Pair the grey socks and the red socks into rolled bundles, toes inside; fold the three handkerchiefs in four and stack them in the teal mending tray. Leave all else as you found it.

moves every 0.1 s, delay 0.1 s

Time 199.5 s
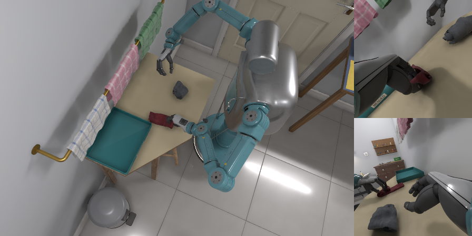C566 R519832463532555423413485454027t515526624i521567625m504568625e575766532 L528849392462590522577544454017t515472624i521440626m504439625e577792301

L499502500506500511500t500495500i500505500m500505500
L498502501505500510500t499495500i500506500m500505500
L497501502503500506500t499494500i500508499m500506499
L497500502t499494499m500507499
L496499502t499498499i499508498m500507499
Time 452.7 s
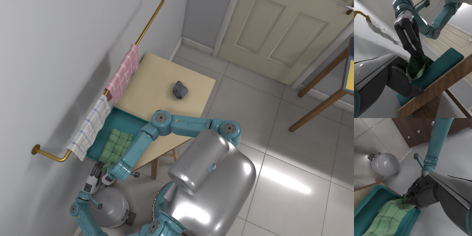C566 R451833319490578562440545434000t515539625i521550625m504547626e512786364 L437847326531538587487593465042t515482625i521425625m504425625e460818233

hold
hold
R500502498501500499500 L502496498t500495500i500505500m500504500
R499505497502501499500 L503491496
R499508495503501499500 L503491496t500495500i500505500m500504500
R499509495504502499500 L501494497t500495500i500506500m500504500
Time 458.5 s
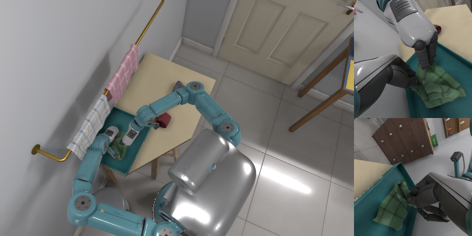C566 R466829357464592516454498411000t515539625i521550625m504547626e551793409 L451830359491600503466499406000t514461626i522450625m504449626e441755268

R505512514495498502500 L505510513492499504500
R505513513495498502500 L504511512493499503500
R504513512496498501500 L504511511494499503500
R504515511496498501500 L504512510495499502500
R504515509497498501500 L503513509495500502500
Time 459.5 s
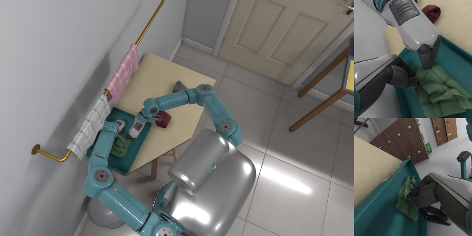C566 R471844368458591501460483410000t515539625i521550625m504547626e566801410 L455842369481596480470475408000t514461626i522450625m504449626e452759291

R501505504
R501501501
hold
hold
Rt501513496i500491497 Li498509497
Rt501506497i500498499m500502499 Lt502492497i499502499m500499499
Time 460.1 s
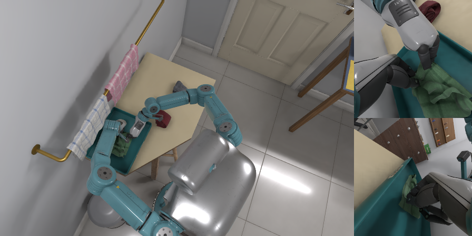C566 R471846369458591499461480410000t515539625i521550625m504547626e567801410 L456844370479595478470473408000t514461626i522450625m504449626e454761294

R500499500t500495499i500509500m500512499 L500500501t502503499i499491501m500491500
Rt500489499i499512500m500517500 L500500501t502511499i499491499m500486500
Rt501488500i500517500m500513500 Lt502513499i499484500m500487500
Rt500491500m500510500 Lt500510500i500489500m500493500
Ri500507500 Lt500504500i500494500
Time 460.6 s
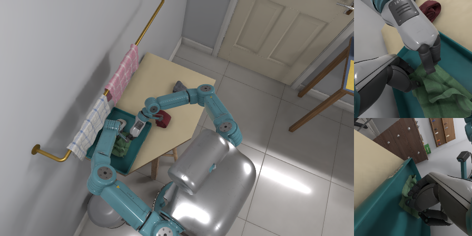C566 R471846369458591499461480410015t515531624i521560625m504562625e567801410 L456844370479595478470473408014t515468624i521441625m504437625e454761295

Rt500499500i500501500
hold
L500499500
R500500501
hold
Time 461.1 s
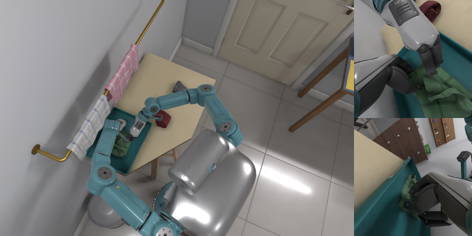C566 R471846369458591499461480410025t515527624i521566626m504567625e567801410 L456844370479595478470473408022t515472624i521435625m504435625e454761295

R500499501 L500499501
R501499501
R501498501 L501498502
R501497502 L502496502502500500500
R502495504 L503494503503500501500
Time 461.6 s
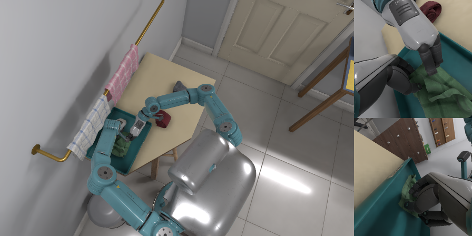C566 R471845370458591499461480410025t515527624i521566626m504567625e567801411 L456843371479595478470473408022t515472624i521435625m504435625e454761295

R503494505 L503494503503500501500
R503493504 L503493504504501501500
R502493504 L502492503505501501500
R502492503501500499500 L502492501505501501500
R502490501502501499500 L503491498507501501500e503474497
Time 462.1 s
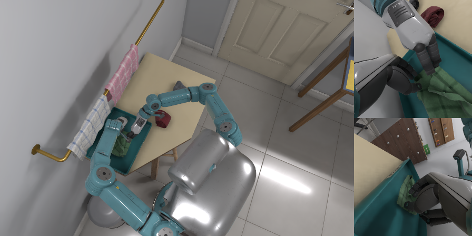C566 R473842372458591499461481410025t515527624i521566626m504567625e569799412 L457840373478596486470479407022t515472624i521435625m504435625e454758293

R502489499502501499500 L501489495509502500500e507463498
R502487497502501499500 L500487493510502500500e508462496
R502487496502501499500e498497502 L499488491511502499500e506469493
R501488497503501498500e497491503 L499488489511502499500e504473490
R500488496503501498500 L498488487511501499500
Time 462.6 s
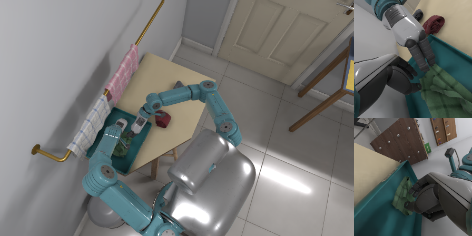C566 R474835371460591503459485410025t515527624i521566626m504567625e569797413 L457834370478597504467496406022t515472624i521435625m504435625e456742291

R499491495502501498500 L497491482510501498500
R498495495501501498500 L495494479509501497500e488493476
R496497495501500498500 L493495476508500497500e480500466
R495497494501500498500 L492495474508499497500
R496498494502501497500 L492495474508499497500
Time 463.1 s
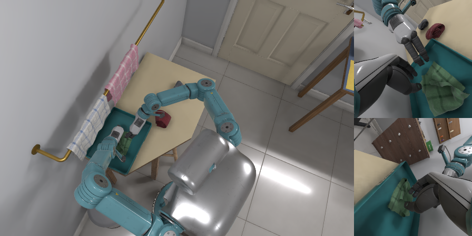C566 R473832369463593506458489410025t515527624i521566626m504567625e565793414 L455830360482596520466513407022t515472624i521435625m504435625e453734281

R497498495 L492495475508500497500e478514456
R496498495501500498500 L492496474508500497500e478520451
R496498495501500497500 L492497473508499497500
R496498494501500497500 L492497474508499496500
R496498495502501498500 L492496475508500496500
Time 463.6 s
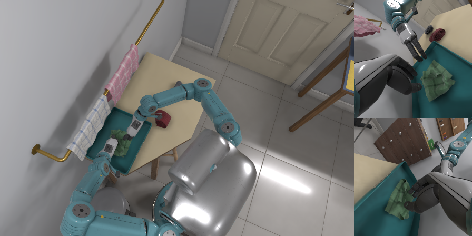C566 R471831366468594509457494410025t515527624i521566626m504567625e560792413 L451827347487593535469529410022t515472624i521435625m504435625e442741258

R495498495502501498500 L492496474508499497500
R495498493501500497500 L493496473507498497500
R493500493501500497500 L494497474506497497500
R491501492501500497500 L494498474505496497500
R490501493502500497500 L495497474504496497500
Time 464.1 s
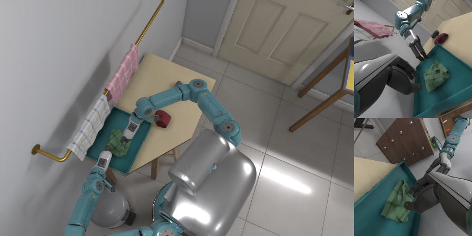C566 R468830363472595511456498410025t515527624i521566626m504567625e554791411 L447825334491588546474542413022t515472624i521435625m504435625e440756231

R489501492502500497500 L495497474504495497500
R489502491501500497500 L496498474504495496500
R489502491501500497500 L496498474504495496500
R489502492502500497500 L495498474504495497500
R489502492502500497500 L496497474504494497500
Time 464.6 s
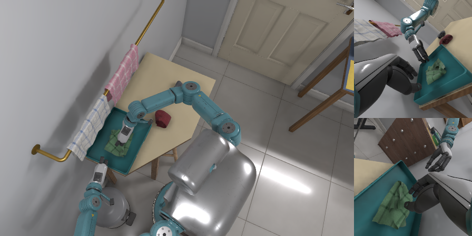C566 R462831359478597514456503410025t515527624i521566626m504567625e546790407 L444823321492585551485550415022t515472624i521435625m504435625e447768211

R489502492501500497500 L496497474503494497500
R489501491501500497500 L496497474504495497500
R489502491502500497500 L495498474504495497500
R490502492502500497500 L495498476504495497500
R494501496 L497498486
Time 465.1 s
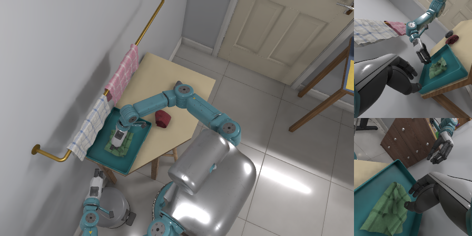C566 R457832355484597517456508410025t515527624i521566626m504567625e537789401 L441822307491582556496556417022t515472624i521435625m504435625e458774195

R498500499 L499499496501499500500
hold
hold
R500500500i500501500
R500501503499503499500t500498500i500503500m500503500
R500503506497507499500
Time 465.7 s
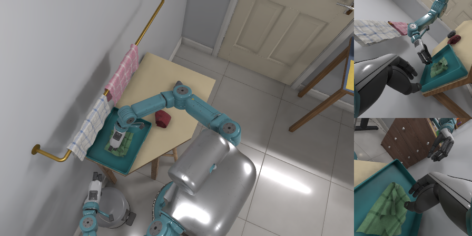C566 R456832354485597517456509410025t515527624i521566626m504567625e535788399 L440821305491582557498557418022t515472624i521435625m504435625e461773193

R500505507496510498500t500498500
R501506508496512498500
R501508508496514498500
R501510508495515498500
R501512508495516498500
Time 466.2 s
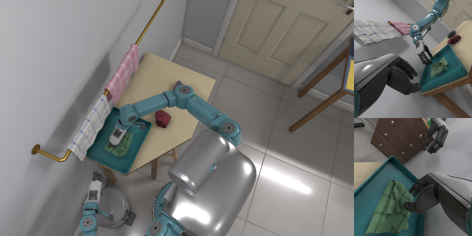C566 R456835357490599513441505420030t515525624i521569626m504569625e538790401 L440821305491582557498557418022t515472624i521435625m504435625e461773193

R501513507495516498500
R500514506495515498500e506506504
R500515505495515498500
R500515504496514498500
R501514503496513498500
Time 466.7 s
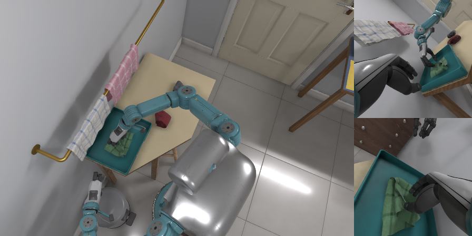C566 R457842361497600506421501439030t515525624i521569626m504570625e542794403 L440821305491582557498557418022t515472624i521435625m504435625e461774193

R501513502497511498500
R500511502497509499500
R500507501
hold
R500500500500500500500
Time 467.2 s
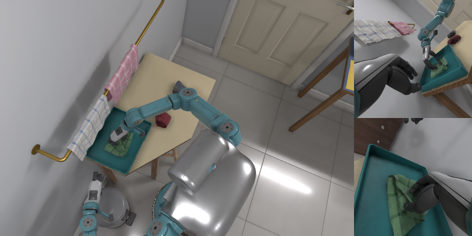C566 R457848361500600500411500454030t515525624i521569626m504570625e544798402 L440821305491582557498557418022t515472624i521435625m504435625e461773192

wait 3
Rt500505500i500494500m500495500
R500499500
R501499500t500505500i500494500
R501499501t500504500i500494500m500495500
R501499501t500504500i500494500m500495500
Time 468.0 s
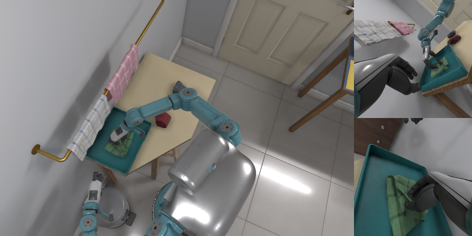C566 R457848361500600500411500454020t515529624i521563626m504565625e544798402 L440821305491582557498557418022t515472624i521435625m504435625e461773192

Ri500494500m500495500
Rt500504500i500493499m500495500
R501500501t500504500i500493499m500495500
Rt500504500i500494500m500495500
Rt500504500i500495500m500495500
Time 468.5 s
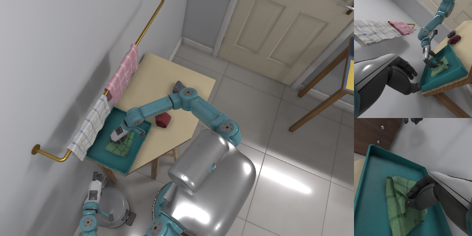C566 R458848362500600500411500454006t515535624i521554625m504558625e545798402 L440821305491582557498557418022t515472624i521435625m504435625e461773192

R501500500t500504500i500495499m500495500
Rt500504500i500495498m500495500
Rt500506500m500495500
Rt500507500m500494500
Rt500506498m501498499
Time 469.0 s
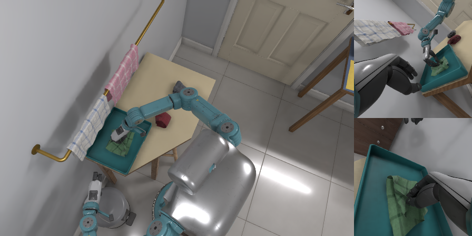C566 R458848362500600500411500454000t515537625i522551626m504551626e545798403 L440821305491582557498557418022t515472624i521435625m504435625e461773192

Rt501511496i499492497m501496497
Rt501515495i498489496m501495497
hold
hold
hold
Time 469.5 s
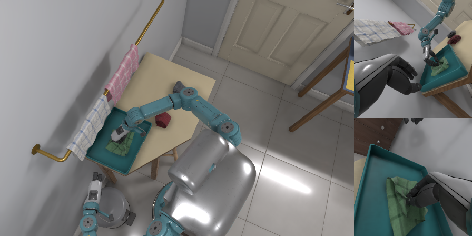C566 R458848362500600500411500454000t514537626i521550626m504549626e545798403 L440821305491582557498557418022t515472624i521435625m504435625e461773192

hold
R503496501499502502500t502515495
R506492502497503505500
R508490503496504507500
R509491503497504507500
R511493502497504508500
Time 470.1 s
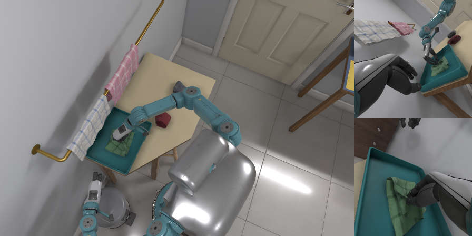C566 R460845362494600497410493458000t514537626i521550626m504549626e550799405 L440821305491582557498557418022t515472624i521435625m504435625e461773192

R513495503496504508500
R514497504495504509500
R514499504496504509500
R513501504496504509500
R512504504497504508500
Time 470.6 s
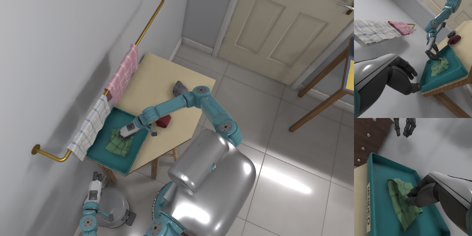C566 R466842364478597492409476465000t514537626i521550626m504549626e563803409 L440821305491582557498557418022t515472624i521435625m504435625e461774193

R511505504497504508500
R510506504497504508500
R507504502
hold
hold
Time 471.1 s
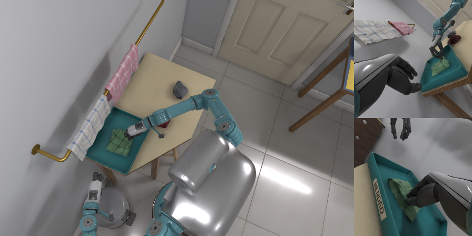C566 R471844365464593489411463473000t514537626i521550626m504549626e575808408 L440821305491582557498557418022t515472624i521435625m504435625e461774193

hold
R502500500500502500500
R505501501500504500500
R506501501500506500500
R506501501500506500500
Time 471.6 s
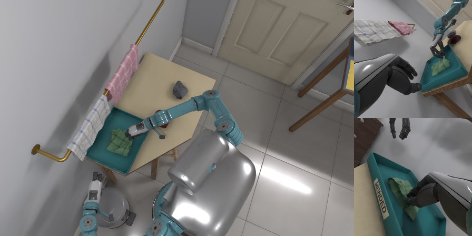C566 R472845366464593490410463476000t514537626i521550626m504549626e576809407 L440821305491582557498557418022t515472624i521435625m504435625e461773192

R506501500500506500500
R506501500500505500500
R506502500500505500500
R506503500500506500500
R505503500500506500500
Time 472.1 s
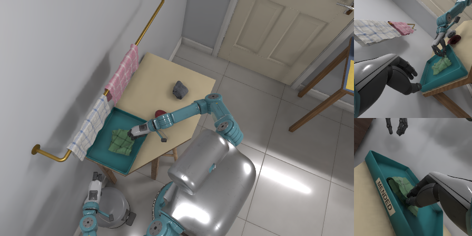C566 R475845366463593494408463486000t514537626i521550626m504549626e580813405 L440821305491582557498557418022t515472624i521435625m504435625e461773192

R505504500500505500500
R505504500500505500500
R505503500500505500500
R503502500500504500500
hold
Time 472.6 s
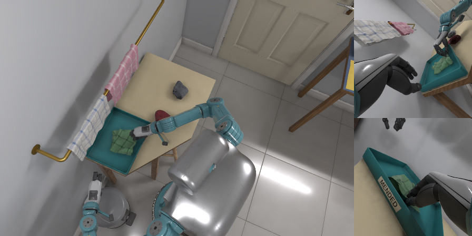C566 R478847366463593497407463494000t514537626i521550626m504549626e583817401 L440821305491582557498557418022t515472624i521435625m504435625e461773192

hold
hold
R498500500500500499500t502513495i500492497m500497498
R496500500501500498500t501505497i500501499m500505499
R496500501501500498500t501496498i500507499m500511499
R497499501500500497500t501492499i499514500m500512500
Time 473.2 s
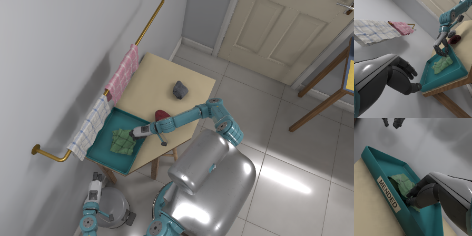C566 R477847366464593498407464495000t514537625i521551625m504551625e582818401 L440821305491582557498557418022t515472624i521435625m504435625e461773192

R498498501500501497500t501490500i500515500m500512500
R500497500500502497500t500494501i500509501m500507501
R502496500500502497500
R504494500500502497500
R504492500500503497500
